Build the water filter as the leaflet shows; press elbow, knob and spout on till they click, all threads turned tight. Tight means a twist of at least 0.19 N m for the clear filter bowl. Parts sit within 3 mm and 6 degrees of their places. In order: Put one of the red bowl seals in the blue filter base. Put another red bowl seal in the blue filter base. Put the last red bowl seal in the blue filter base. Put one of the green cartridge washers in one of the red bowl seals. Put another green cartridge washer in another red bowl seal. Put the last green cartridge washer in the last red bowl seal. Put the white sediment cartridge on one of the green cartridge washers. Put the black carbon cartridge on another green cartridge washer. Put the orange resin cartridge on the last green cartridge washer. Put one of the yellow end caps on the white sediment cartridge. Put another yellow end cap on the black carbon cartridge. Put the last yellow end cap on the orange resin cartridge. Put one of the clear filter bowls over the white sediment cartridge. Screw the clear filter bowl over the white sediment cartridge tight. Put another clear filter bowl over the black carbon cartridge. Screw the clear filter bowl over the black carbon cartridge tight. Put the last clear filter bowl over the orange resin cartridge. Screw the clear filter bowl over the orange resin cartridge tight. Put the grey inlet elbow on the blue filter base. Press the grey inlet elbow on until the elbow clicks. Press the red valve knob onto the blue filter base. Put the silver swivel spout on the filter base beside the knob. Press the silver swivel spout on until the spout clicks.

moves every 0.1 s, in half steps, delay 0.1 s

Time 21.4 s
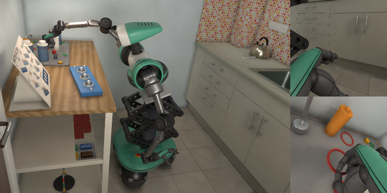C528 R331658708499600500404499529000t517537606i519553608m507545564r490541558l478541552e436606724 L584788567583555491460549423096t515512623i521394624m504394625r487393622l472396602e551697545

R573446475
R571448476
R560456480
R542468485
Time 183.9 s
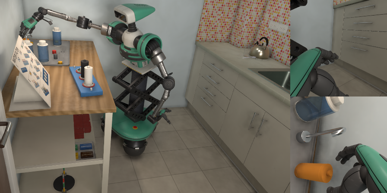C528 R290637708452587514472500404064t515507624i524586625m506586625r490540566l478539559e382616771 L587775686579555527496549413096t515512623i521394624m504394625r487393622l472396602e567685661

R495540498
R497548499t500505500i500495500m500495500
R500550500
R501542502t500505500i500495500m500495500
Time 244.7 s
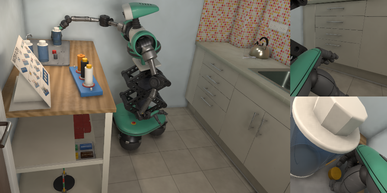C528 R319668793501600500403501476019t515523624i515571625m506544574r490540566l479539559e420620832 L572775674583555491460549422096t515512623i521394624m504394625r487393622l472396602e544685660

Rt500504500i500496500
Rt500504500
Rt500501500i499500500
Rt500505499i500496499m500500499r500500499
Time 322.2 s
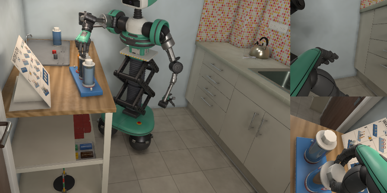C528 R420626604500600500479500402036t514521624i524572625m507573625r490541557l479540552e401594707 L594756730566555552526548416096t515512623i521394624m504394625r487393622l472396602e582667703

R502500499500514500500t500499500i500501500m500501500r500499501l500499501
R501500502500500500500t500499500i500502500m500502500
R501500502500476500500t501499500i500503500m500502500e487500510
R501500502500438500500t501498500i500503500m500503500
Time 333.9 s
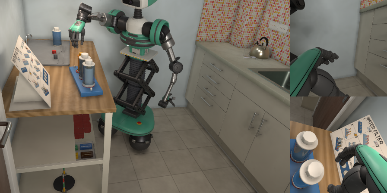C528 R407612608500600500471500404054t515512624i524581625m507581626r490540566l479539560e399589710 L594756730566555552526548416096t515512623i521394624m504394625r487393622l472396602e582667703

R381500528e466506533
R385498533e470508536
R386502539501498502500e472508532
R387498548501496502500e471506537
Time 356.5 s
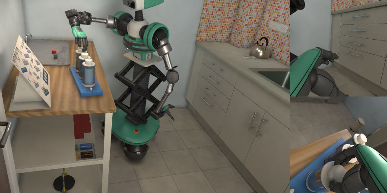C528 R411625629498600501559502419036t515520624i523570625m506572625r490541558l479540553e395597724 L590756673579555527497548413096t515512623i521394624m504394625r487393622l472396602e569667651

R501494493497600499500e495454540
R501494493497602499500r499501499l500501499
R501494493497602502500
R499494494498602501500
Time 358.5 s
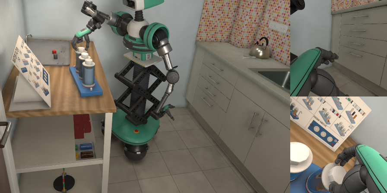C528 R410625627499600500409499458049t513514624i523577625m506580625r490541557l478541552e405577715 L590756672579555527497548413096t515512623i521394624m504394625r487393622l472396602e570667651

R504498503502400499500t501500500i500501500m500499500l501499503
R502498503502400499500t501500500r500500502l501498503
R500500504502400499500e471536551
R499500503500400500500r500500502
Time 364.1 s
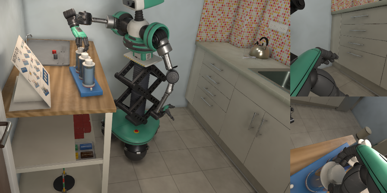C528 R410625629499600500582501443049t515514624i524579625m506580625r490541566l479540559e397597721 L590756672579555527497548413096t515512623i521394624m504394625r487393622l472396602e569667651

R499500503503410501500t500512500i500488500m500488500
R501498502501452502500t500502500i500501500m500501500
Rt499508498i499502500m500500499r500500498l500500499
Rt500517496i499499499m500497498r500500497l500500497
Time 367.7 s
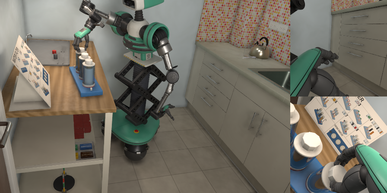C528 R411626627499600500425499434035t513521624i524569625m506573626r490543556l478542551e400577724 L590756672579555527497548413096t515512623i521394624m504394625r487393622l472396602e569667651

R498494497500544500500
R500494496499542503500t509520495m499489496
R501494497501532502500
R499494498501524502500e518490479
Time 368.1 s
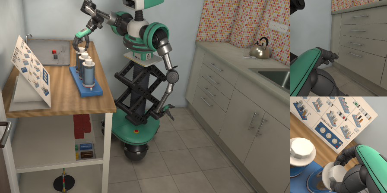C528 R411626627499600500410499457034t515522624i524569625m506574626r490543556l478542551e404576718 L590756672579555527497548413096t515512623i521394624m504394625r487393622l472396602e569667651

R497494499501518502500
R498496501501516502500t505517496i499495499m499487496
R497496504500514500500t501516496i499494499m499485495
R497496504500516500500
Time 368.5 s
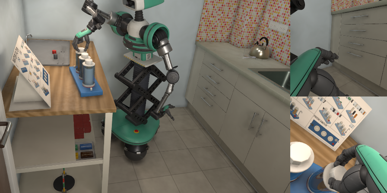C528 R411626626499600501405499468030t519525624i523567625m506574626r490543556l478542551e406575715 L590756672579555527497548413096t515512623i521394624m504394625r487393622l472396602e570667651

R497496504500516500500
R497496504501516502500
R498496505501516502500
R499498503500498500500
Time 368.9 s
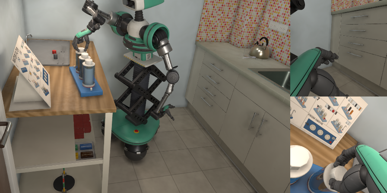C528 R410626626499600500403499476030t517525624i523566625m506574626r490543556l478542551e408575713 L590756672579555527497549413096t515512623i521394624m504394625r487393622l472396602e570667651

hold
R500498504
Rt501516496i499497499
hold
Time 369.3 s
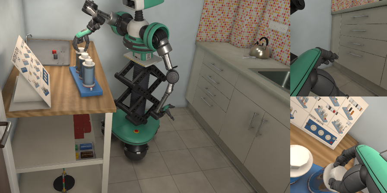C528 R410626626500600500403500474030t518525624i523566625m506573626r490543556l478542551e407575713 L590756672579555527497548413096t515512623i521394624m504394625r487393622l472396602e569667651

hold
R500498504500508500500
R500498504500512500500
R500498504500516500500
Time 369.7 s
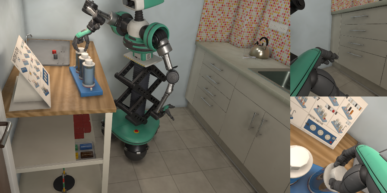C528 R410626626500600500403500477030t517525624i523566625m506574626r490543556l478542551e408575713 L590756672579555527497548413096t515512623i521394624m504394625r487393622l472396602e569667651

R500498504501516502500
R498498505501518502500
R498498505500518500500
R501498502500498500500
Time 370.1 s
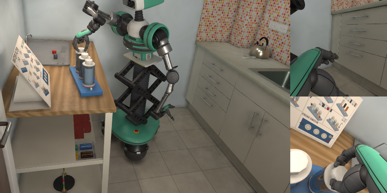C528 R410626626499600499401499486030t515525624i523566625m506574626r490543556l478542551e409575711 L590756672579555527497549413096t515512623i521394624m504394625r487393622l472396602e570667651

hold
hold
hold
hold
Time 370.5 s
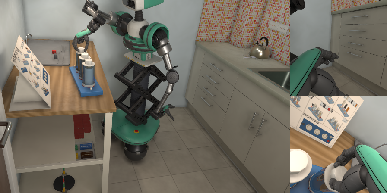C528 R410626626499600499401499484029t516525624i523566625m506574626r490543556l478542551e409576711 L590756672579555527497548413096t515512623i521394624m504394625r487393622l472396602e569667651

R500498504500506500500t502516496i500497499m500484494
R500498504500512500500
R500498504500516500500
R502498503500516500500
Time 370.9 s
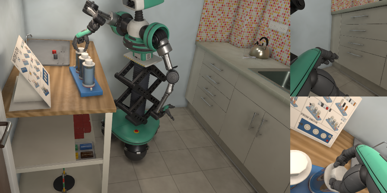C528 R410626626500600499401499488028t517526624i523565624m507574626r490543556l478542551e409576710 L590756672579555527497548413096t515512623i521394624m504394625r487393622l472396602e570667651

R502498503500516500500
R500498504500518500500t500514496
R501498506503518501500
R501498506503516501500
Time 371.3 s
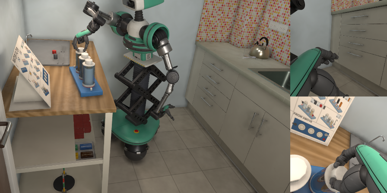C528 R410626625499600498400499499027t516527624i523564624m508574626r490543556l478542551e411576708 L590756672579555527497549413096t515512623i521394624m504394625r487393622l472396602e570667651

R501498506502516499500t502513497i500499500m498486495
R501498506500516500500
R502498508500514500500
R502498508500510500500t503513497m498484494
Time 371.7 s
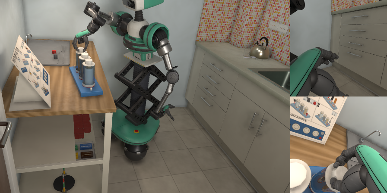C528 R410626625499600499400499508027t515527624i523564624m508574626r490543556l478542551e413577706 L590756672579555527497549413096t515512623i521394624m504394625r487393622l472396602e570667651

R502498508502508499500
R502500508503508501500m497482493
R503498510503508501500t500510497
R503498510m498483494
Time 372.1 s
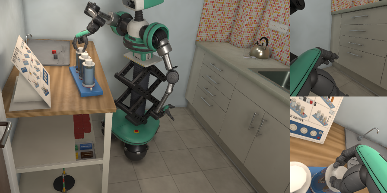C528 R410626625499600499401499513024t518529624i523563624m507574625r490543556l478542551e413577704 L590756672579555527497549413096t515512623i521394624m504394625r487393622l472396602e570667651

R502498503500500500500m498484494
hold
Rt500509497i500498499
hold
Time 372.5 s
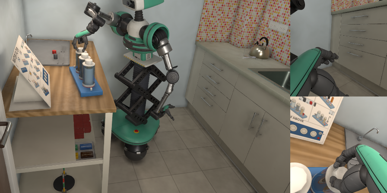C528 R409626624499600498401499512023t518530623i523563624m506573625r490543556l478542551e414577704 L590756672579555527497549413096t515512623i521394624m504394625r487393622l472396602e570667651

Rt500509498
hold
R504496507500506500500t499508498
R504498507500512500500
R504498507500516500500
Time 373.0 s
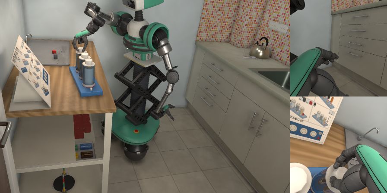C528 R409626624499600498401499513023t517529624i523562623m506573625r490543556l478542551e414577704 L590756672579555527497549413096t515512623i521394624m504394625r487393622l472396602e570667651

R504498507502516499500
R504498507502516499500
R504498507502516499500
R505498509502514499500
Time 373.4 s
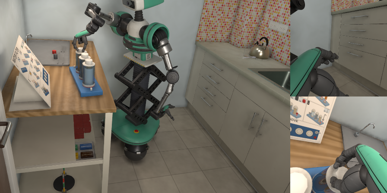C528 R409626624499600498403500523023t516529623i523562623m507573625r490543556l478542551e415578702 L590756672579555527497549413096t515512623i521394624m504394625r487393622l472396602e570667651

R505498509503510501500m499485494
R508498509503508501500e510492497
R507498508500506500500
R507498508500506500500m498486495
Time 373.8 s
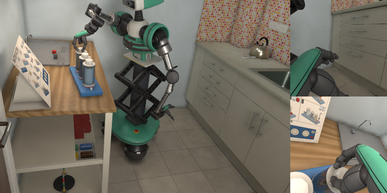C528 R409626624499600498404499529021t517530623i523562623m507571624r490543556l478542551e417578701 L590756672579555527497549413096t515512623i521394624m504394625r487393622l472396602e570667651

R505498509502506499500
R507498508
hold
Rt500507498
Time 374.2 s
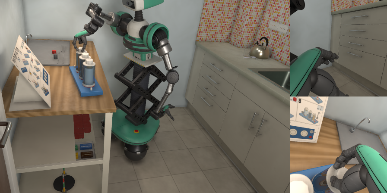C528 R409626624499600498405499532020t517531623i523562623m507570624r490543556l478542551e418578700 L590756672579555527497549413096t515512623i521394624m504394625r487393622l472396602e570667651

hold
hold
R502498503500500500500
hold
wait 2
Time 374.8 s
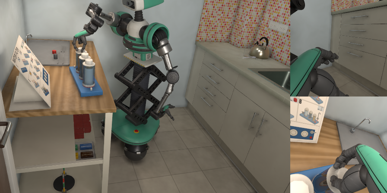C528 R408626624499600498405500532019t517531623i523562623m507570624r490543556l478542551e418578700 L590756672579555527497549413096t515512623i521394624m504394625r487393622l472396602e570667651

Rt500506499
R509496508t500503499m499494498
R510498510t500499500m500500501
R510498510i500501500m500501500
R509498508503494501500t499498500i500502500m500500499
R507498505503460501500t499497500i500503500m499500499
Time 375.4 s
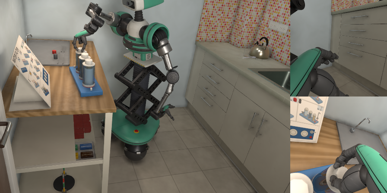C528 R409626624499600498405499532022t518531623i523562623m508574626r490543556l478542551e417578700 L590756672579555527497549413096t515512623i521394624m504394625r487393622l472396602e570667651

R507500505503426501500t498496500i500504500m499500499
R506498506503404501500t497486501i500512501m499506499r500500503l500499503e445484570
R505498504503400501500t497483501i500513502m499508500r500500504
R505498504503400501500t496483501r500499504l501497504
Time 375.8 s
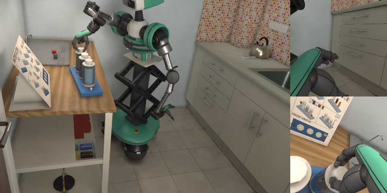C528 R410626625499600498400499491032t518525623i523568623m507577625r490543557l478541552e410576709 L590756672579555527497548413096t515512623i521394624m504394625r487393622l472396602e570667651

R504500503501400502500t499494500i500505501m500501500r500496505l501499504
R502500503501400502500t500501500m500497500r500497504l500500503e451526576
R501500506501400502500t500507500i501498500m500498500r500499505l500500504
R501500506501400502500t500511500i500491500m500493500
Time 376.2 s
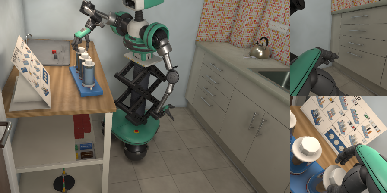C528 R411626625499600499423498436054t515511624i523578625m506582625r490540562l479539556e400579724 L590756672579555527497548413096t515512623i521394624m504394625r487393622l472396602e570667651

R500500504501406502500t500512500i500488500m500489500e473538543
R497500502500438500500t499499500i500495500m500489500
Ri500496500m500494500
Rt496504499i500500499m500502500r500500499
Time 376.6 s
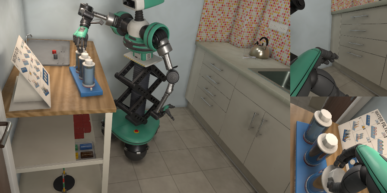C528 R412625627498600499481499402036t520518625i524568625m506571625r490540566l479539560e395585732 L590756673579555527497548413096t515512623i521394624m504394625r487393622l472396602e570667651

Rt497514498i500496499m500501499r500500497l500500498
R497500499500500500500t499521496i499494498m500497498l501500497
Rt499521496i499494499m500495498r500500497
R499500498t498521496i499494499m500494499r500500497l501501497
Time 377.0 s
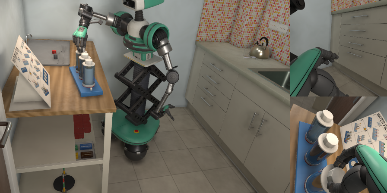C528 R411626627499600499483498401035t518518624i523565624m506570624r490540564l479539558e395585733 L590756673579555527497548413096t515512623i521394624m504394625r487393622l472396602e569667651

hold
Rr500500497l500500498
Rt499520496r500500497l500500498
Rl500500498
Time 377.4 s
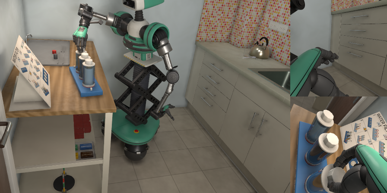C528 R412626627499600498483498401032t518519624i523564624m506569624r491540561l479540555e394585733 L590756673579555527497548413096t515512623i521394624m504394625r487393622l472396602e569667651

R497500495500506500500r499501497l500501498
R497500495499520498500l500501498
R497500495499534498500
R497500495500540500500r500501499l500501499
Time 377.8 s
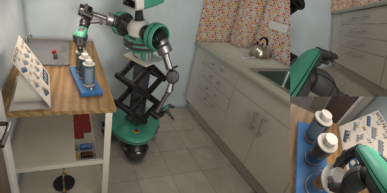C528 R412626627499600498478498402033t517519625i523564624m506569624r490541557l479540552e395585733 L590756673579555527497548413096t515512623i521394624m504394625r487393622l472396602e569667651

R494500494500542500500
R494500494500542500500t506521496m499494498r500502499l500501499e513480481
R493500495500540500500e514478480
R492500498500530500500t509523495i499495499m499490497
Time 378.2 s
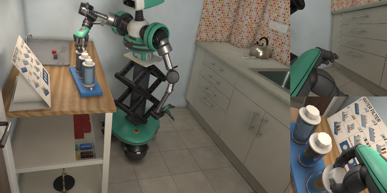C528 R412625627499600498454498411032t512519624i523562624m507570625r490542556l478542551e397582730 L590756673579555527497548413096t515512623i521394624m504394625r487393622l472396602e569667651

R490500499500522500500
R488500500500518500500i500495499m499488497
R489500501500516500500
R490502503500516500500t499516496i500496499m498488496
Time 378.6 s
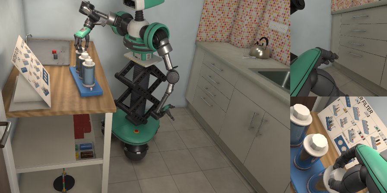C528 R412625626499600498441498420024t520525624i523559624m507569625r490543556l478542551e398579727 L590756672579555527497548413096t515512623i521394624m504394625r487393622l472396602e570667651

R490502503500520500500
R489502504500530500500
R489502504502540499500t498513497i500499500m499491497
R487502505502544499500t499512497m499492497
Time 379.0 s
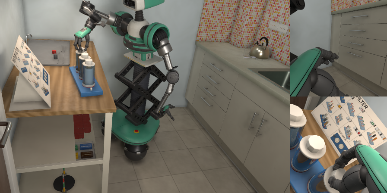C528 R412625625499600498431498427021t520527624i523557623m507569625r490543556l478542551e400578725 L590756672579555527497548413096t515512623i521394624m504394625r487393622l472396602e570667651

R488502507500542500500t498509498i500501501m499492498e517488477
R487502510500532500500t498504499i500503501m499494498e513488486
R490502510500522500500t498502499i500505501m499495498
R490502510502518499500t498501500m499495499
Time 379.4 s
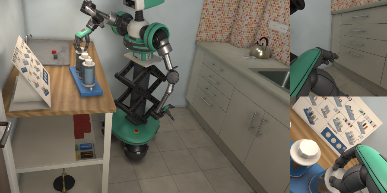C528 R412625625499600498417498445019t519529624i523557624m507569625r490543556l478542551e403576720 L590756672579555527497549413096t515512623i521394624m504394625r487393622l472396602e570667651

R492502509502518499500t498500500i500502500m498495499r500500501l501499501
R493502508502518499500t498504499i500499500m498491497r500499502l501499502
R495502507503520501500t497510498i499495499m499488496
R495502507503528501500t497514497i499493498m499486495r499500500l500501500
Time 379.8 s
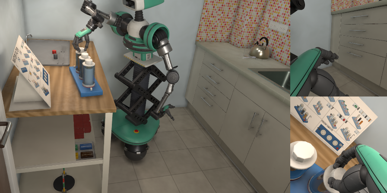C528 R411625625499600498411498454025t520526624i523562625m507571626r490543556l478541551e404576718 L590756672579555527497549413096t515512623i521394624m504394625r487393622l472396602e570667651

R495502507500538500500t497515496m499486495r500501499
R493502508500542500500t498513496i500496498m498489496
R494502510500540500500t500512497i500498499m498490496r500501499l500500499
R495502512502532499500t501510498e517494481
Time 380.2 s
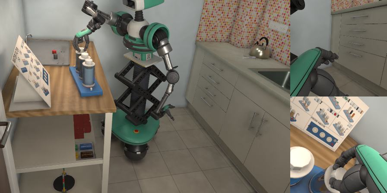C528 R411625625499600498404498472023t517527624i523559624m507571625r490543557l478542552e407576713 L590756672579555527497549413096t515512623i521394624m504394625r487393622l472396602e570667651

R496502514502522499500t501510498m498489496
R495502516502518499500r500500499
R497502515502518499500t501508498
R498502513502518499500t499507498i500501501m498489497
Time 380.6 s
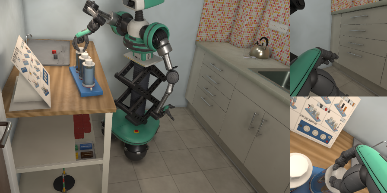C528 R410625625499600498401499490020t519529624i523557623m508571625r490543556l478542551e410575710 L590756672579555527497549413096t515512623i521394624m504394625r487393622l472396602e569667651

R498502513503518501500t499506498i500502501m498489497
R499502514503518501500t499505499i500503501m498490497
R499502514502516499500t499504499i500504501m498491497
R499502514502516499500
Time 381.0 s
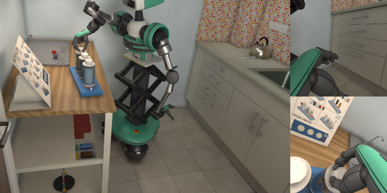C528 R410625625499600498400499500020t519529624i523557624m508572625r490543556l478542551e412575707 L590756672579555527497549413096t515512623i521394624m504394625r487393622l472396602e569667651

R499502514502518499500i500501500
R501502513502518499500t499507498i500498499m498488496
R501502513502520499500t499511497i499495498m498483494
R502502512502530499500t499513497
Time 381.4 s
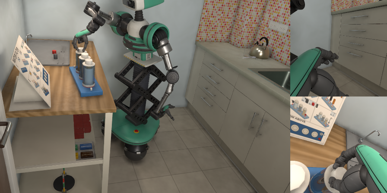C528 R409625625499600498400499509024t519527624i524560624m507572625r490543556l478542551e413576706 L590756672579555527497549413096t515512623i521394624m504394625r487393622l472396602e569667651

R502502512502534499500i499496499
Ri499498500m498485495
Rm498487495
Rt501512497i499500500m498487496
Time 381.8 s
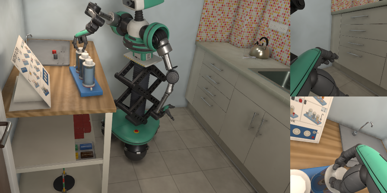C528 R409625625499600498403499525021t518528624i523558624m508571625r490543556l478542551e415577703 L590756672579555527497549413096t515512623i521394624m504394625r487393622l472396602e569667651

R501496506500500500500
hold
Rt502511497i500499500
Rt500510497m498487495
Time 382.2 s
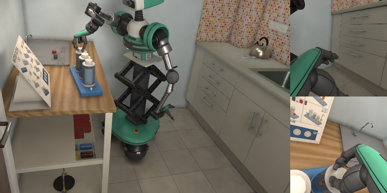C528 R409625625499600498403499524020t519529624i523558624m507571625r490543556l478542551e415577702 L590756672579555527497549413096t515512623i521394624m504394625r487393622l472396602e569667651

Rt499509498
R505498509500506500500t498503499i501503500m498491497
R505498509500510500500t497501500i501505501m499493498
R505498509500514500500t496499500i501505501m499494498
R505498509502516499500t497500500i499500500m499493498r500500501l501500501e513496490
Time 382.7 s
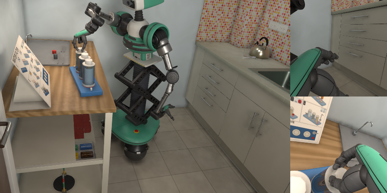C528 R408625625499600497404499527021t520529624i524560624m507571625r490543556l478542551e416577702 L590756672579555527497549413096t515512623i521394624m504394625r487393622l472396602e569667651

R504498507502518499500t497502500
R506498506502518499500t498505499i499496499m499489496
R507500508502518499500t498507498i500497499m499488496r500500499
R505500509500516500500m499490497l500500499
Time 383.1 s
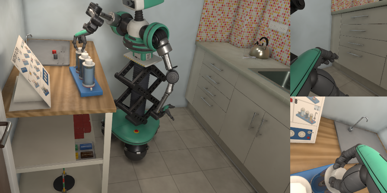C528 R408625625499600498407500536023t518528624i523560624m507571625r490543557l478542552e418577700 L590756672579555527497549413096t515512623i521394624m504394625r487393622l472396602e569667651

R507500508500514500500t499505499i500499500m498491497
Rt500506499
Rt500508499i500499500m498490497
Rt501507499
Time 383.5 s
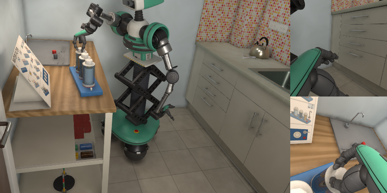C528 R408625625498600497410500544022t518528624i523559624m508571625r490543556l478542551e419578699 L590756672579555527497549413096t515512623i521394624m504394625r487393622l472396602e569667651

Rt501504499i500501500m498491497
R502498503500500500500t500502499i500502501m498493498
hold
Rt499501499
R505498504i500499499
